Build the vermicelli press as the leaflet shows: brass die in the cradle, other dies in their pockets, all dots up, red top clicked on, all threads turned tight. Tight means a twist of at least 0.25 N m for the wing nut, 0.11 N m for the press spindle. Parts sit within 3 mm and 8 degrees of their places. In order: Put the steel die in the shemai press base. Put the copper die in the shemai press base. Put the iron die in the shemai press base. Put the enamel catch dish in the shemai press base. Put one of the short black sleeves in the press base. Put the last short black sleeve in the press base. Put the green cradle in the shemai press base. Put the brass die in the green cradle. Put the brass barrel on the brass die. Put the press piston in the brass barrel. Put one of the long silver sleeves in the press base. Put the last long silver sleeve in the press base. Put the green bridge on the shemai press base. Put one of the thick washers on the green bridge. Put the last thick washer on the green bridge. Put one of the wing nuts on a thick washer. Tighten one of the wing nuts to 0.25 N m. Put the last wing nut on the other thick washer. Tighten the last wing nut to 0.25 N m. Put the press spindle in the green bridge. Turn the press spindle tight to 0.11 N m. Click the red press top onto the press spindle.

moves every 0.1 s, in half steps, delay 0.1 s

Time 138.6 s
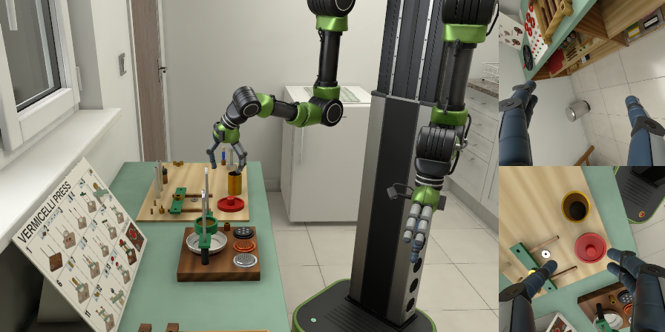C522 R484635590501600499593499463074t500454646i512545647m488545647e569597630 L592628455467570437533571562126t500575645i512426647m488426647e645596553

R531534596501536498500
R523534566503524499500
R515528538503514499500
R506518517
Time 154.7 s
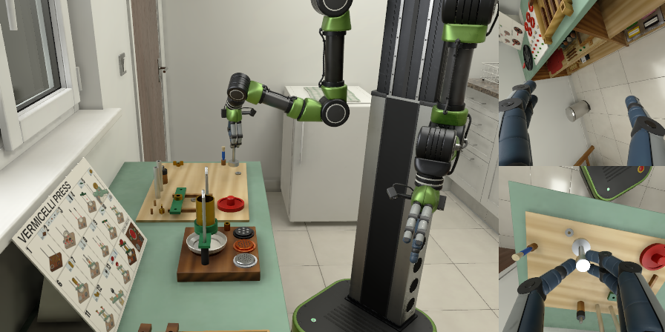C522 R488631638501600498534498406013t500484645i512514646m488514646e577596630 L592628455467570437533571562126t500575645i512426647m488426647e645596553

R521462369497460501500
R521462369496460500500
R520464367497460498500
R520464367497460498500
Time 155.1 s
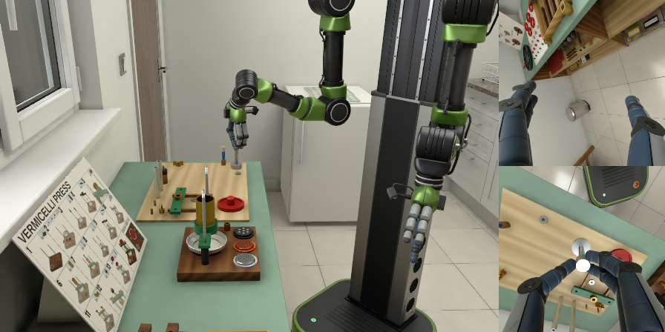C522 R491625616501600499555498416013t500484644i512514646m488514646e576596633 L592628455467570437533571562126t500575645i512426647m488426647e645596553

R520464367498460499500
R522462368498460499500
R522462368498460499500
R521462369497460498500
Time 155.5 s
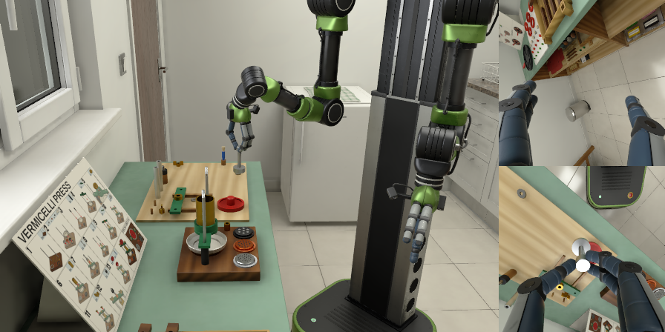C522 R494619593502600499573498431013t500484644i512514646m488514646e569597630 L592628455467570437533571562126t500575645i512426647m488426647e645596553

R519462368497460498500
R516462366498460499500
R511462366498460499500
R501462368498460499500
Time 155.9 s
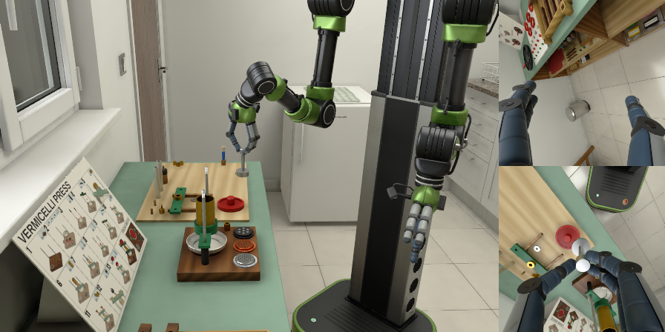C522 R497613571503600499587497450013t500484644i512514646m488514646e561596621 L592628455467570437533571562126t500575645i512426647m488426647e645596553

R494462368498460499500
R482460370498460499500
R471460373498460499500
R457462377498460499500
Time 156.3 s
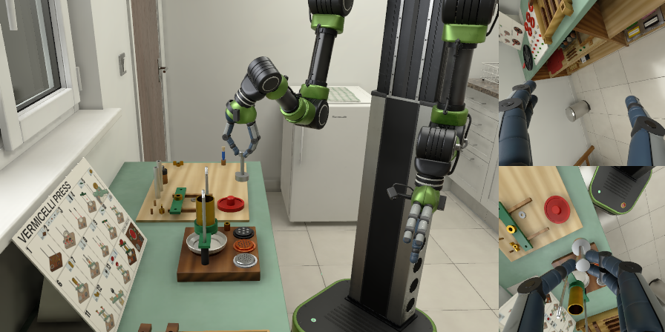C522 R496607548503600500596497472013t500484644i512514646m488514646e553593606 L592628455467570437533571562126t500575645i512426647m488426647e645596553

R445464382497460501500
R435466387497462501500
R428468392497462501500
R425476398497462501500
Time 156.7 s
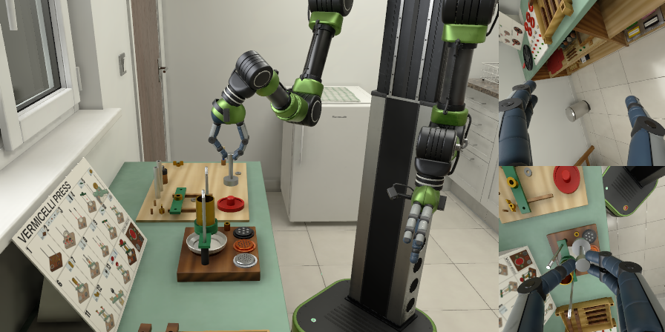C522 R488601527504600501600496495013t500484644i512514646m488514646e544585591 L592628455467570437533571562126t500575645i512426647m488426647e645596553

R429484407497466501500
R445500430497474501500
R464510454
R481512480
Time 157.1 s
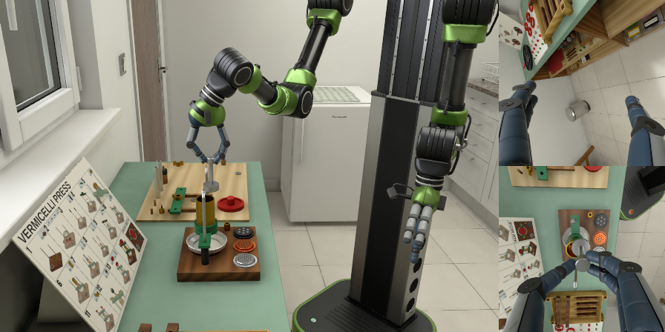C522 R476598511504600502599496515013t500484644i512514646m488514646e535575579 L592628455467570437533571562126t500575645i512426647m488426647e645596553

R492506493
hold
hold
hold
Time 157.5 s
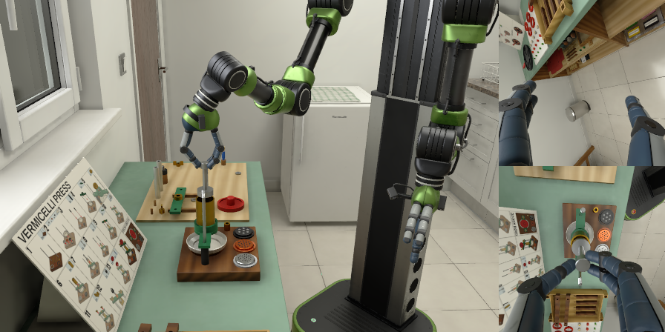C522 R473600508504600501598496517013t500484644i512514646m488514646e534574578 L593628455467570437533571562126t500575645i512426647m488426647e645596554

hold
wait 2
R501506503
R500512504501498498500
R500516504
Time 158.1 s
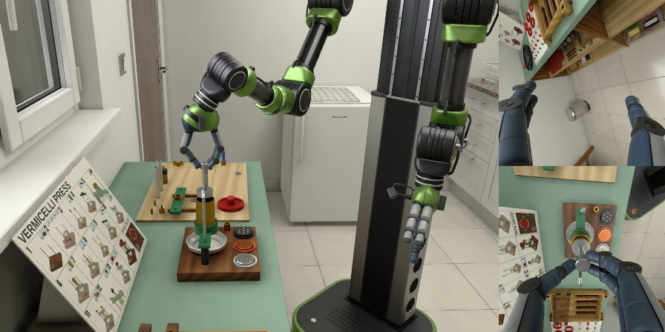C522 R473601508504600501598496517013t500484644i512514646m488514646e534574578 L592628455467570437533571562126t500575645i512426647m488426647e645596553

R499516502
R499514502
R501510503
R501506503
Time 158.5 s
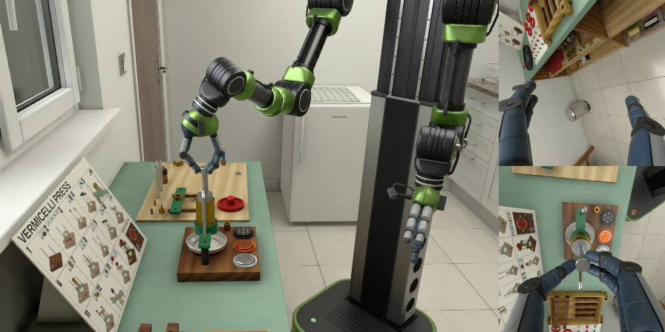C522 R473604508505600501598495518013t500484644i512514646m488514646e534574578 L592628455467570437533571562126t500575645i512426647m488426647e645596553

hold
hold
hold
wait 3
R501510503
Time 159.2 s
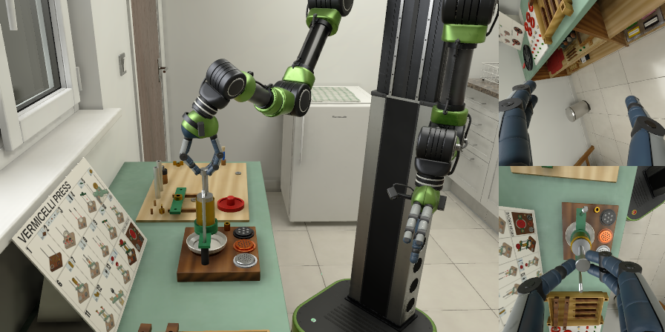C522 R473604508505600501598495518013t500484644i512514646m488514646e534574579 L592628455467570437533571562126t500575645i512426647m488426647e645596553

R501524503
R502538504
R502544504
R502548504
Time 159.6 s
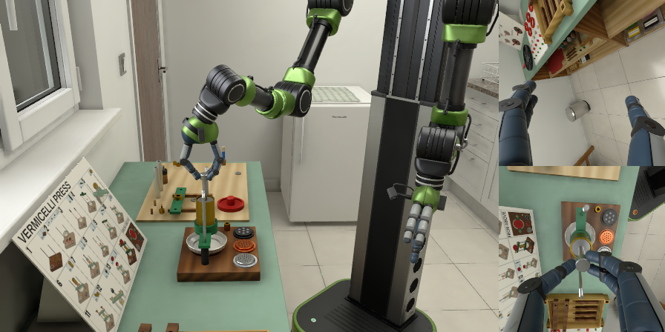C522 R473609508505600501598495518013t500484644i512514646m488514646e534575579 L592628455467570437533571562126t500575645i512426647m488426647e645596553

R502548501
R502546501
R501542503
R501534503
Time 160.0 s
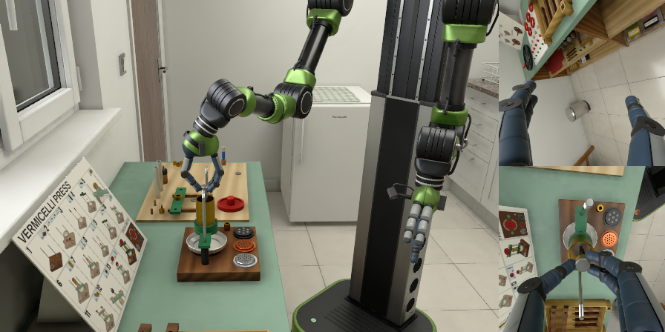C522 R473617508505600501598495518013t500484644i512514646m488514646e535576581 L592628455467570437533571562126t500575645i512426647m488426647e645596553

R501526503
R501514503
R501506503
hold
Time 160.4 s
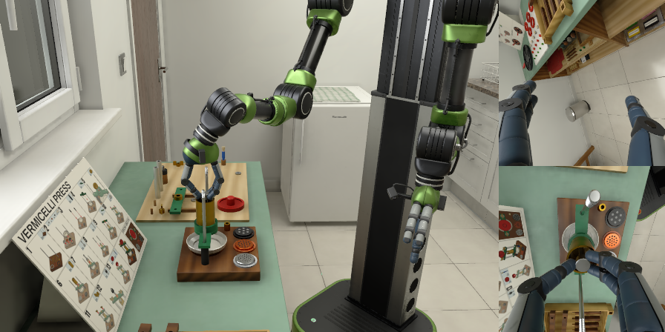C522 R473622508505600501598495518013t500484644i512514646m488514646e536577581 L592628455467570437533571562126t500575645i512426647m488426647e645596553

hold
Rt500505498i500496498m500495498
R502494501t500502500i500499500m500498500
R501480503t500499500i500501500m500501500
R501460503t500498500i500502500m500502500
R496428507498502499500t500497500i500503500m500503500
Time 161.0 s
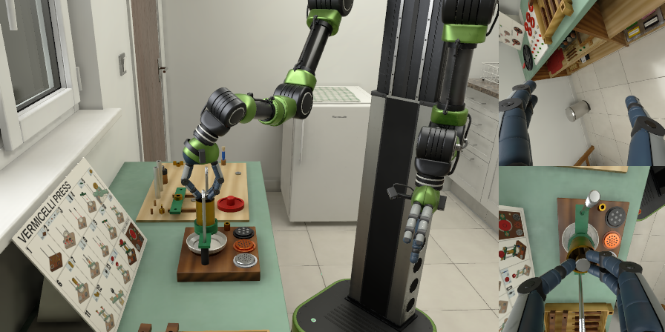C522 R473621508505600501598495518015t500483645i512515646m488515647e536577581 L592628455467570437533571562126t500575645i512426647m488426647e645596553

R489404512t500496500i500504500m500504500
R468402532500508500500t500489500i500512500m500512500
R446418555500514500500t500491500i500511500
R426458578500520500500
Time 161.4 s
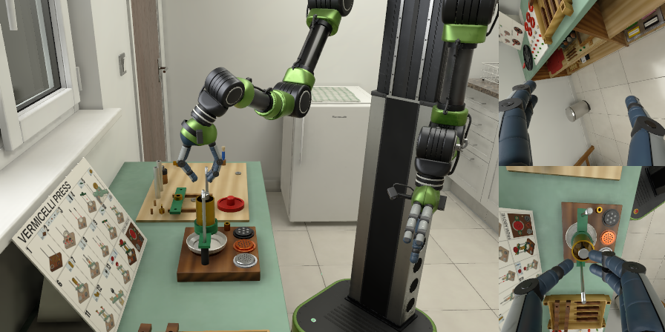C522 R471607509505600500599495516026t500477645i512520646m488520647e533575580 L593628455467570437533571562126t500575645i512426647m488426647e645596553

R417498593500520500500i500504500m500504500
R418526605500520500500t500499501
R422536610500520500500
R431536615502522501500
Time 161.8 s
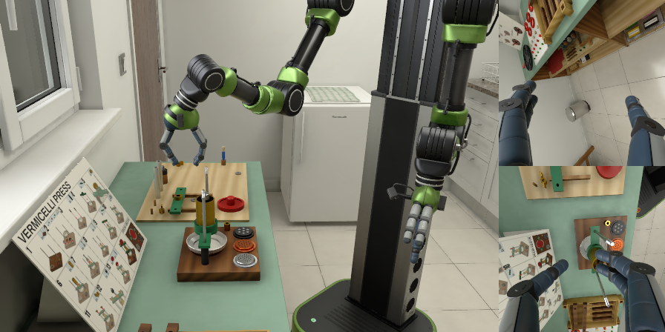C522 R458604524505600500600495505040t500471645i512528646m488528647e528576585 L592628455467570437533571562126t500575645i512426647m488426647e645596553

R436538618502522501500
R439538620502520501500
R443538622500520500500
R444538623500520500500
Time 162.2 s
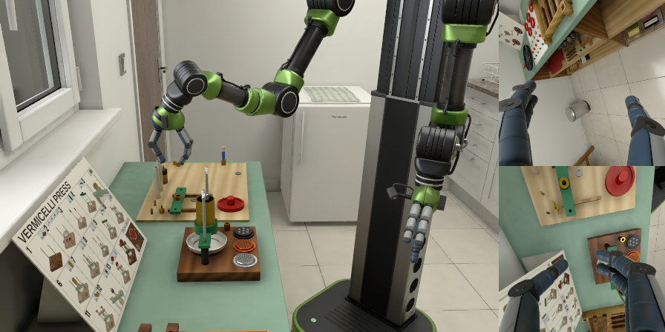C522 R446611543505600500600495493041t500471646i512528646m488528647e525579595 L592628455467570437533571562126t500575645i512426647m488426647e645596553

R444538623500522500500
R444540623502522501500
R444540623501522503500
R447542622501520503500
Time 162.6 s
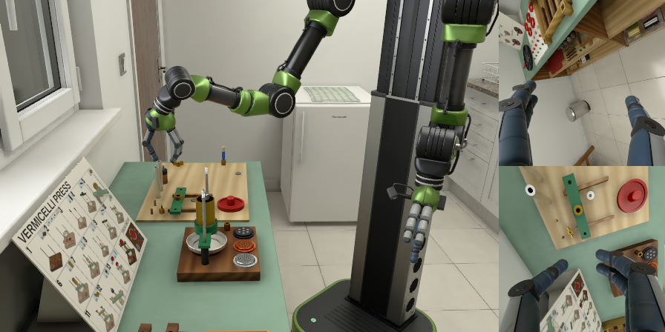C522 R436617564505600499598495480041t500471646i512528646m488528647e523582603 L592628455467570437533571562126t500575645i512426647m488426647e645596553

R448542620501520503500
R451546615500520500500
R455548603500518500500
R467544578500514500500
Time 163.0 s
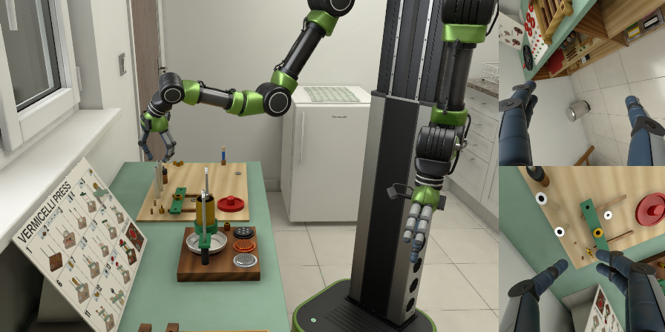C522 R427625584504600498595495469041t500471646i512528646m488528647e521582611 L592628455467570437533571562126t500575645i512426647m488426647e645596553

R479538550
R491524525
hold
hold
